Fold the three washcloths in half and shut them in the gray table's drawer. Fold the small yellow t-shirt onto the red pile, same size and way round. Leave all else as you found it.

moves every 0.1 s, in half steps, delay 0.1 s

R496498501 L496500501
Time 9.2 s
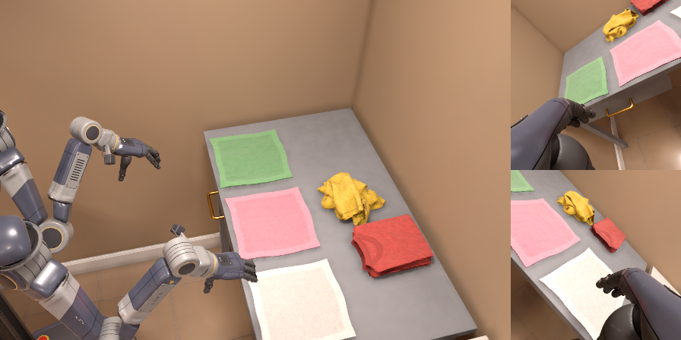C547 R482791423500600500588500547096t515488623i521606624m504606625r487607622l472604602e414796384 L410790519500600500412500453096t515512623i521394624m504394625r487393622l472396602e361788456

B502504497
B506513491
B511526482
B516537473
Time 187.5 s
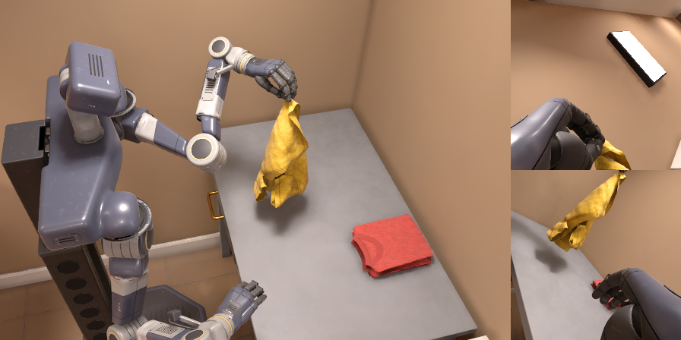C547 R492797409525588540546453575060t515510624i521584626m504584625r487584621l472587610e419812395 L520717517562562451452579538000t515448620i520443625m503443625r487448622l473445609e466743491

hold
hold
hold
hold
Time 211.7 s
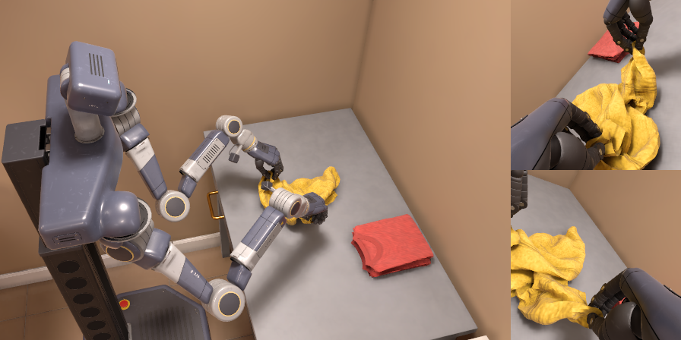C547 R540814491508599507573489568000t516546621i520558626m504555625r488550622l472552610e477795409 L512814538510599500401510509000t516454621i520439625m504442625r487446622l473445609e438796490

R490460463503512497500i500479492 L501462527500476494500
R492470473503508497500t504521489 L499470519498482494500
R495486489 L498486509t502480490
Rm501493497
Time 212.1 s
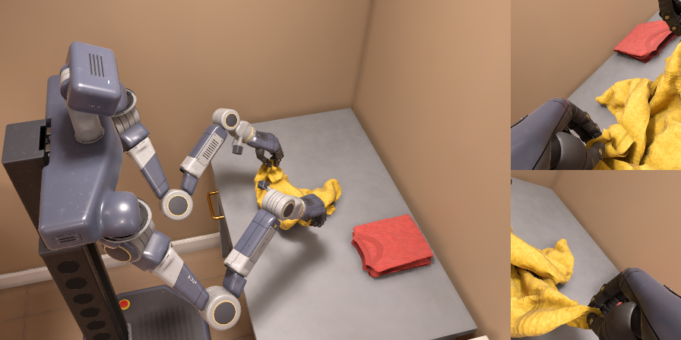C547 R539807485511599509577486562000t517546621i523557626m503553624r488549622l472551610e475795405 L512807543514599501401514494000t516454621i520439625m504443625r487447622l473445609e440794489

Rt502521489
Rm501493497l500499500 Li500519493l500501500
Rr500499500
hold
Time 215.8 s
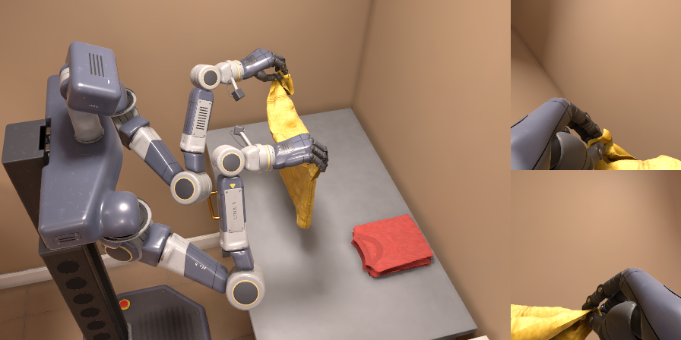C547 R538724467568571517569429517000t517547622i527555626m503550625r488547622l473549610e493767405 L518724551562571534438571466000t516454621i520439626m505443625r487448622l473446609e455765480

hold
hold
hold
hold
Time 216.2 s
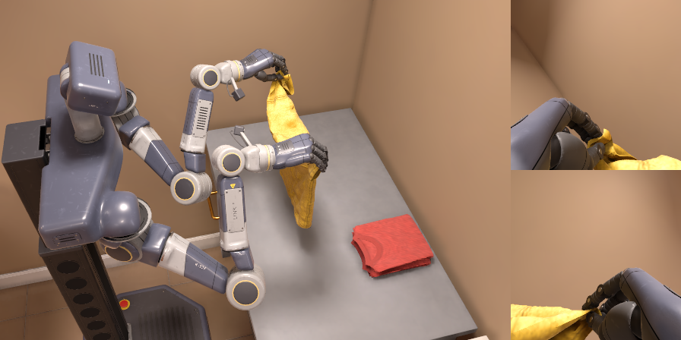C547 R538724467568571517569430517000t517547622i527555626m503550625r488547622l473549610e493767405 L518724551562571534438571466000t516454621i520439626m505443625r487448622l473446609e455765480

hold
hold
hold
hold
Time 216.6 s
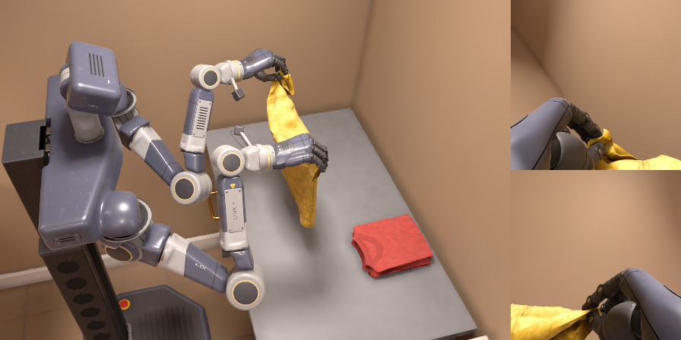C547 R538724467568571517569430517000t517547622i527555626m503550625r488547622l473549610e493767405 L518724551562571534438571466000t516454621i520439626m505443625r487448622l473446609e455765480

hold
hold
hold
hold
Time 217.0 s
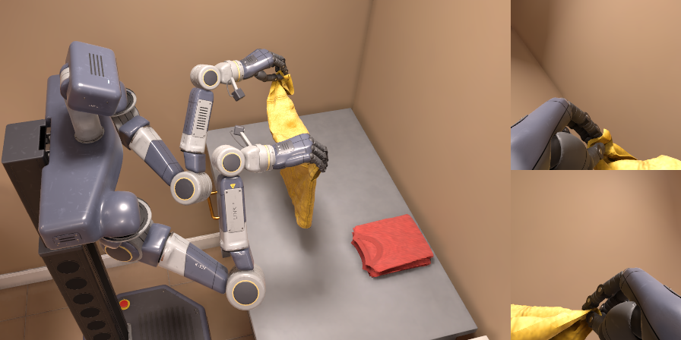C547 R538724467568571517569430517000t517547622i527555626m503550625r488547622l473549610e493767405 L518724551562571534438571466000t516454621i520439626m505443625r487448622l473446609e455765480

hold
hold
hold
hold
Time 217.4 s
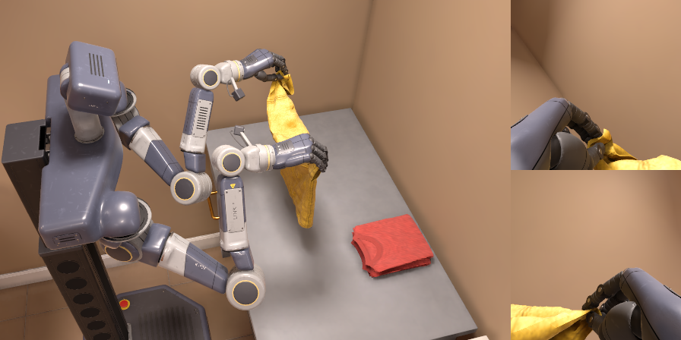C547 R538724467568571517569430517000t517547622i527555626m503550625r488547622l473549610e493767405 L518724551562571534438571466000t516454621i520439626m505443625r487448622l473446609e455765480

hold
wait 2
B499501500
B496509500
B490521500
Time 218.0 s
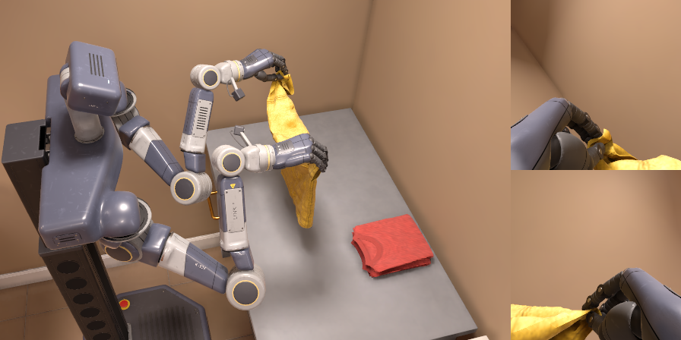C547 R538724467568571517569430517000t517547622i527555626m503550625r488547622l473549610e492767406 L518724551562571534438571467000t516454621i520439626m505443625r487448622l473446609e454765481

B484533499
B479543499
L489498511 B476551499
B474554500
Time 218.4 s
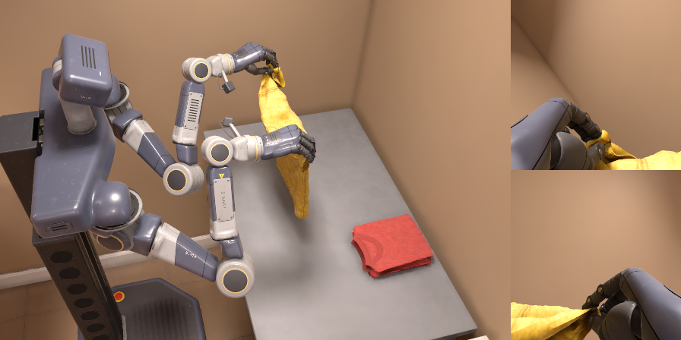C547 R527724480568571517569429517000t517547622i527555626m503550625r488547622l473549610e480767422 L506724565562571534438571467000t516454621i520439626m505443625r487448622l473446609e442765496

B474553500
R503502495500502500500 B476549499
B480542499
R501500496 B484532499
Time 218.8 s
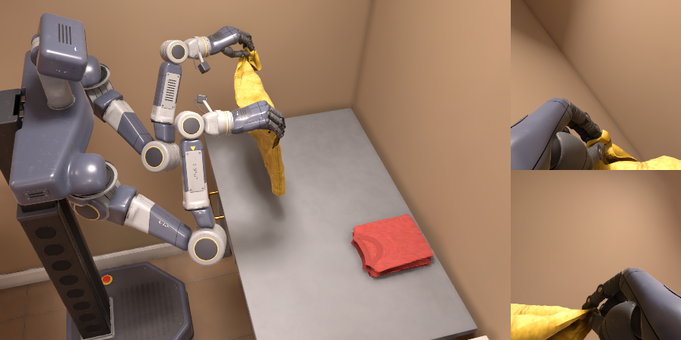C547 R510724500569571516569429516000t517547622i527555626m503550625r488547622l473549610e464767440 L490724585562571533438571467000t516454621i520439626m505443625r487448622l473446609e426765515

B490521500
R502500491
hold
hold
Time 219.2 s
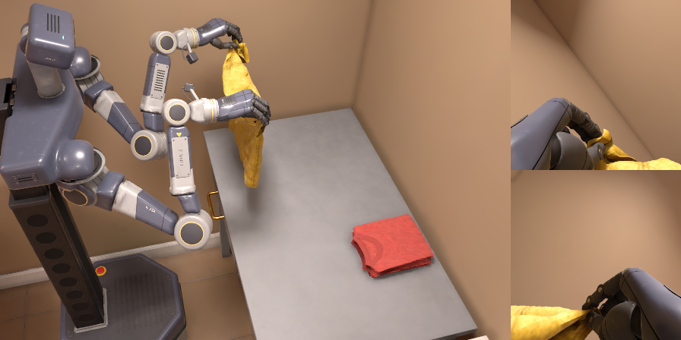C547 R505724507569571516569429516000t517547622i527555626m503550625r488547622l473549610e461767445 L485724592563571533438571466000t516454621i520439626m505443625r487448622l473446609e423765520

hold
hold
hold
hold
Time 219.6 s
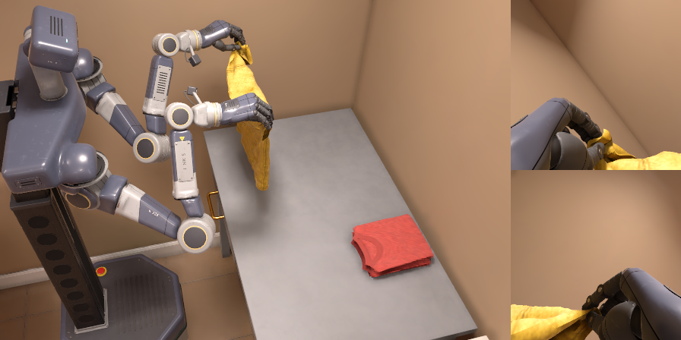C547 R506724505569571516569429516000t517547622i527555626m503550625r488547622l473549610e461767445 L486724590562571534438571467000t516454621i520439626m505443625r487448622l473446609e423765519

hold
hold
hold
hold
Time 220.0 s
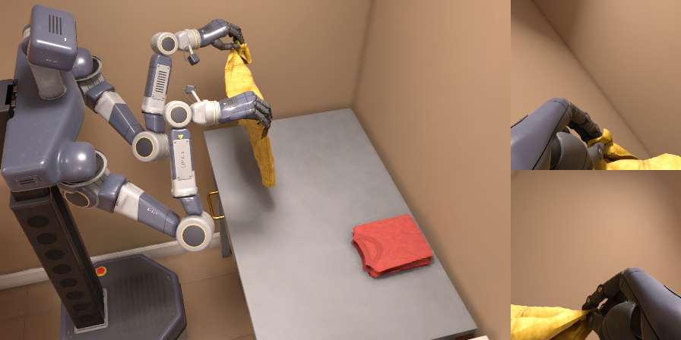C547 R506724506569571516569429516000t517547622i527555626m503550625r488547622l473549610e461767445 L486724591562571534438571467000t516454621i520439626m505443625r487448622l473446609e423765519

hold
hold
hold
hold
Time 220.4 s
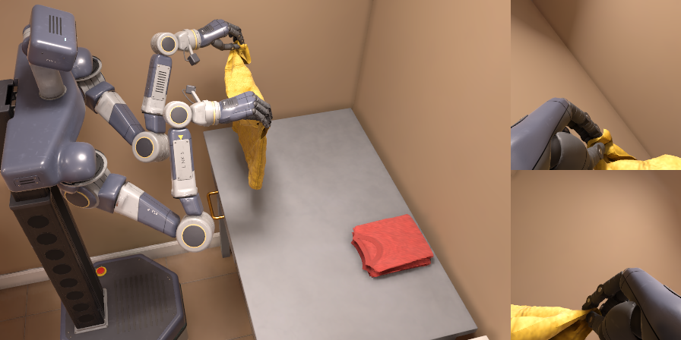C547 R506724506569571516569429516000t517547622i527555626m503550625r488547622l473549610e461767445 L486724591562571534438571467000t516454621i520439626m505443625r487448622l473446609e423765519

hold
hold
hold
R486504502497490505500 L485506513497504505500
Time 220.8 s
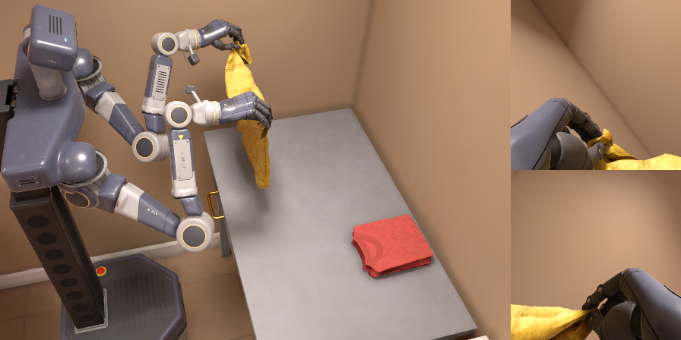C547 R506724506569571516569429516000t517547622i527555626m503550625r488547622l473549610e461767445 L486724591562571534438571467000t516454621i520439626m505443625r487448622l473446609e423765519

R477512500494480510500 L473512522494508510500
R475516499495478512500 L466514526495508512500
R475516501495476512500 L467516524495508512500
R475514499493476512500 L468516526493510512500
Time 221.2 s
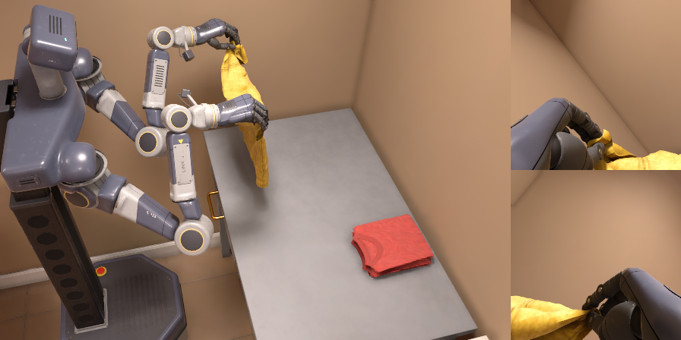C547 R502728506561576522571435528000t517547622i527555626m503550625r488547622l473549610e459769442 L481727595559576528431565468000t516454621i520439626m505443625r487448622l473446609e427759522

R477514498493476512500 L470516525494510514500
R477516500495478512500 L470516525496508514500
R477516500496478514500 L468516526495508512500
R475516501494476514500 L468514526493510512500e523460529
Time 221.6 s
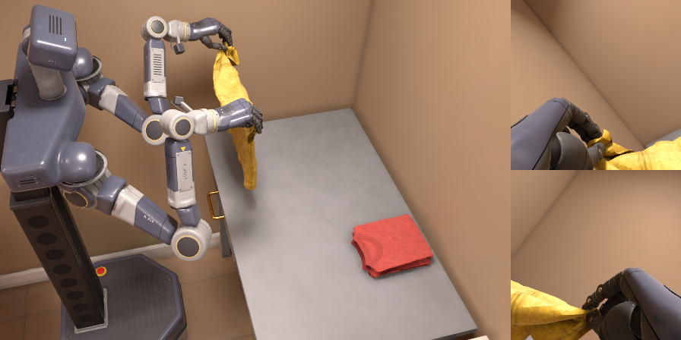C547 R497731506549582529570443543000t517547622i527555626m503550625r488547622l473549610e458771440 L474732599552582521423557470000t516454621i520439626m505443625r487448622l473446609e432752528

R477514500493478512500 L469514523493508512500e520466526
R485508500496486507500 L481508514e509480518
L491502507499502502500
hold
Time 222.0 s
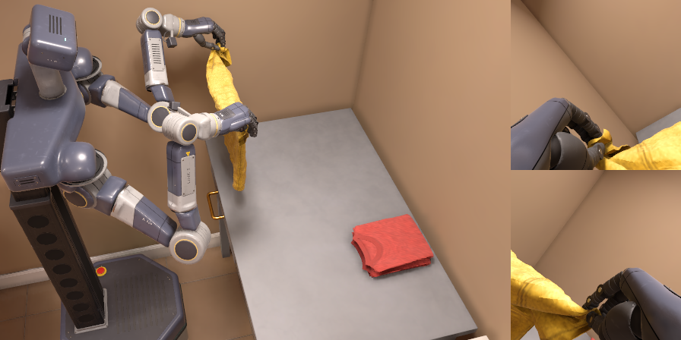C547 R493734506539587531568450554000t517547622i527555626m503550625r488547622l473549610e457771439 L469734603548587515418550472000t516454621i520439626m505443625r487448622l473446609e435747532

hold
hold
hold
hold
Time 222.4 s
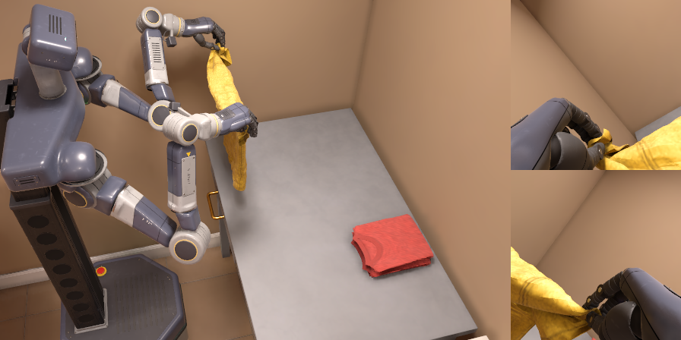C547 R493734506539587531568450554000t517547622i527555626m503550625r488547622l473549610e457771439 L469734603548587515418550473000t516454621i520439626m505443625r487448622l473446609e435747532

R496498501 L497498503
hold
hold
hold
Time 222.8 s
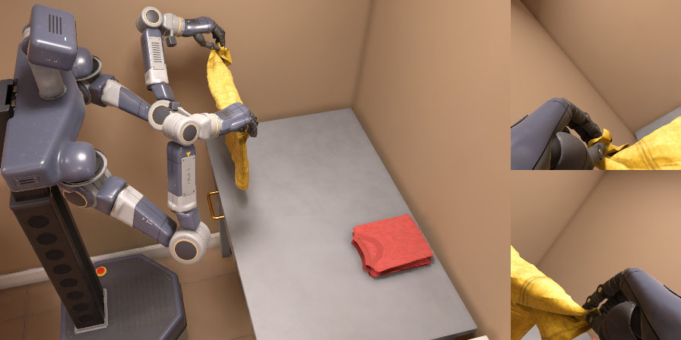C547 R493734506539587531568450554000t517547622i527555626m503550625r488547622l473549610e457771439 L469734603548587515418550472000t516454621i520439626m505443625r487448622l473446609e435747532

hold
hold
hold
hold
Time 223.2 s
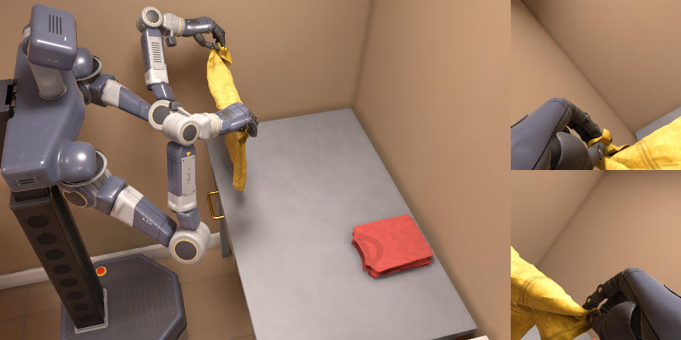C547 R493734506539587531568450554000t517547622i527555626m503550625r488547622l473549610e457771439 L469734603548587515418550472000t516454621i520439626m505443625r487448622l473446609e435747532

hold
hold
hold
hold
